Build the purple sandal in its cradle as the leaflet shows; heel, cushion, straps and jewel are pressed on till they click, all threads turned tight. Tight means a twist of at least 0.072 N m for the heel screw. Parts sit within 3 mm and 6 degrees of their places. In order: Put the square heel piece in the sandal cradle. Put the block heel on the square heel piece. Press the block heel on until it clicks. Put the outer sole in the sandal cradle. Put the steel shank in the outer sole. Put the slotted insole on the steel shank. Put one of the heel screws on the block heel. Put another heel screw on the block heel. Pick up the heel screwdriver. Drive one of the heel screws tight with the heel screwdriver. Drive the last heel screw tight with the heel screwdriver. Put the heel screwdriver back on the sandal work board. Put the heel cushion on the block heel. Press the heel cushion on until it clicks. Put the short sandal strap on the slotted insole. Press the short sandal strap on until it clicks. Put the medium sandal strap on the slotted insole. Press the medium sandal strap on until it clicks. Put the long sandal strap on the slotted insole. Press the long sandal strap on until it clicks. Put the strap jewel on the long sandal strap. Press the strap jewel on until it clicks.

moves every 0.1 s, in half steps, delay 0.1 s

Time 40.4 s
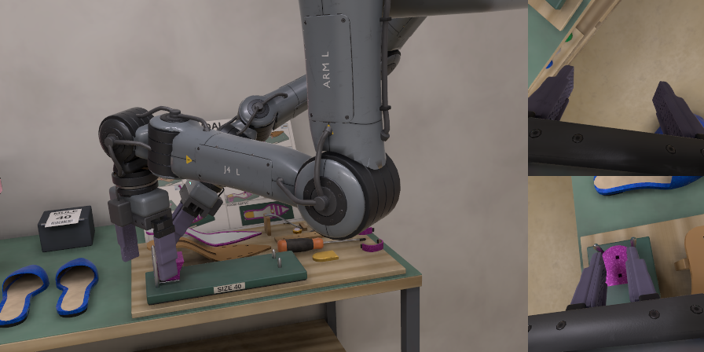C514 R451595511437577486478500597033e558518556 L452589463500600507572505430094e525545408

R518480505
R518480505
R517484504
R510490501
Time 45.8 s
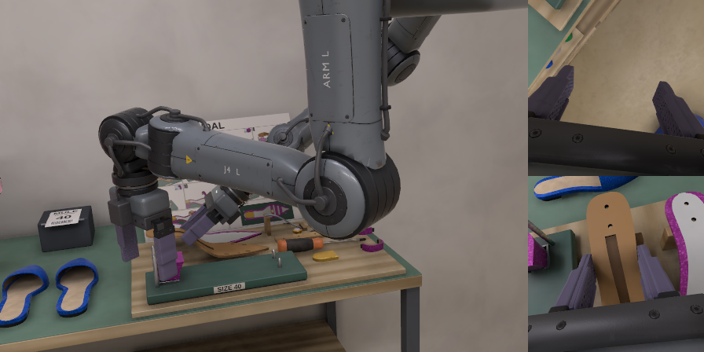C514 R453605543422562487483500599049e569520560 L452589464500600507572505430094e525545408

R536472437500498500500
R537484432500498500497
R529490441
R521494458
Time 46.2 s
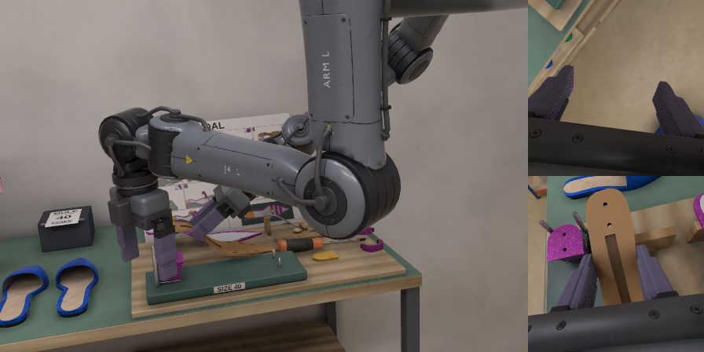C514 R461599529423562486482500598047e576519564 L452589463500600507572505430094e525545408

R512498478
R505500492498500501497
hold
hold
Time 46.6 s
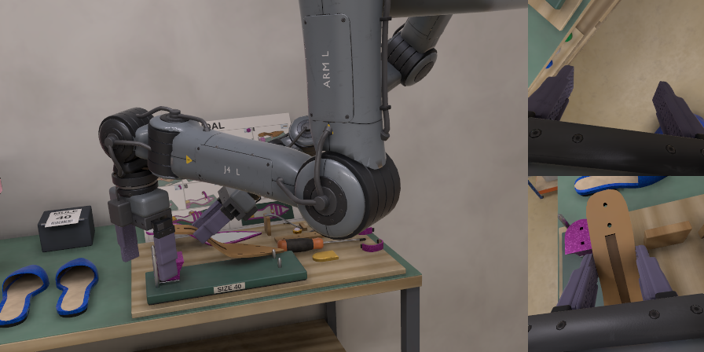C514 R463598525422561486482500598046e579520563 L452589463500600507572505430094e525545408

R501494502502502492500
R504488502505504485500
R502488503505504485500
R501490502503504486497
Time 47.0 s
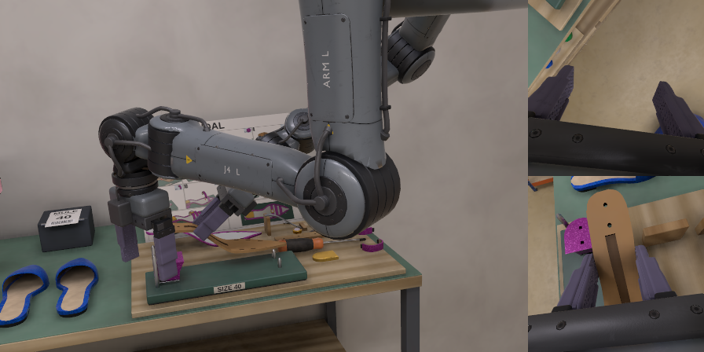C514 R463597525427567488484499599045e578519564 L452589463500600507572505430094e525545408

hold
R500498500501500497500
hold
R500498500
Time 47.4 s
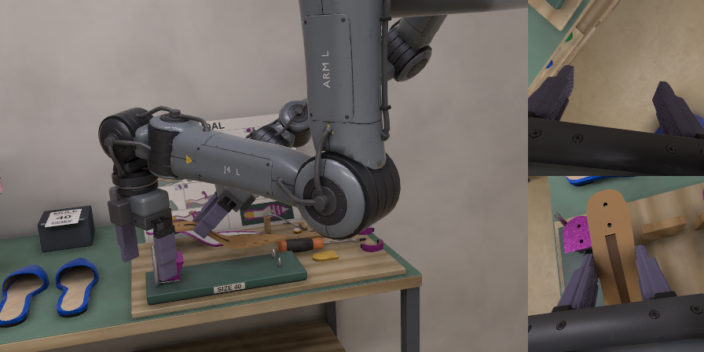C514 R464596526430571490485499599045e576518565 L452589463500600507572505430094e525545408

hold
hold
R500502500500500500497
hold
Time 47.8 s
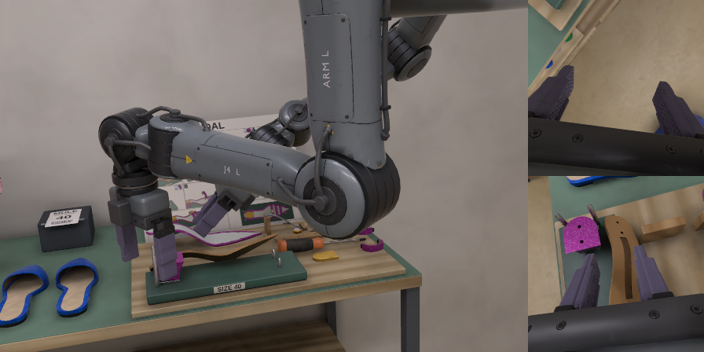C514 R464596526430571490485499599039e576518565 L452589463500600507572505430094e525545408

R500500500500500500497
hold
R500500500500500500497
R500500500
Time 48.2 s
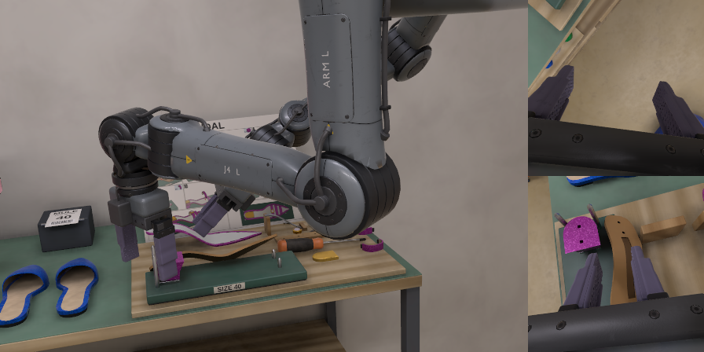C514 R464596526430571490485499599033e576518565 L452589463500600507572505430094e525545408

R500500500500500500497
R500500500500500500540
R500500500500500500540
R500500500500500500540
R500500500500500500540
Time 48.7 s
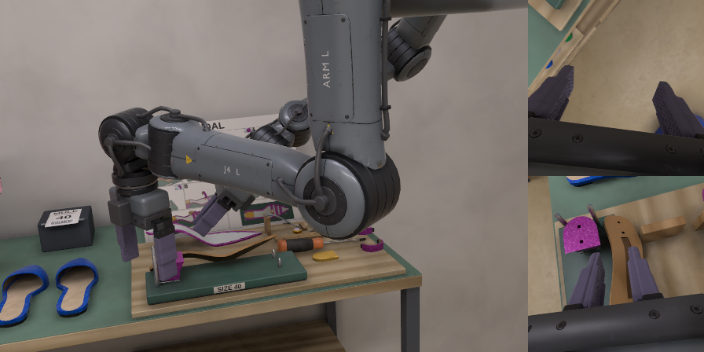C514 R463596526430571490485499599030e576518565 L452589463500600507572505430094e525545408

R500500500500500500540
R500500500500500500540
R500500500500500500536
hold
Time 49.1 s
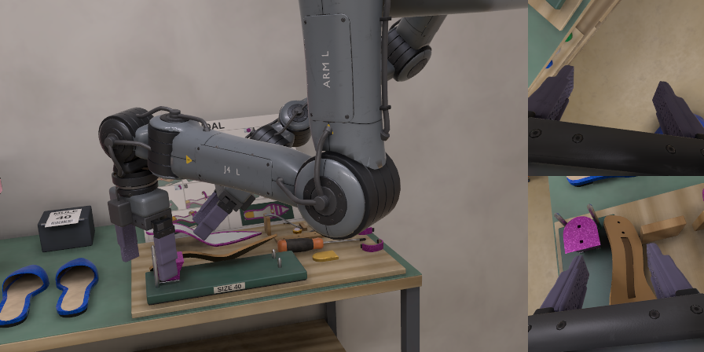C514 R463596526430571490485499599070e576518565 L452589463500600507572505430094e525545408

hold
hold
hold
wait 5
R497502507491500496500
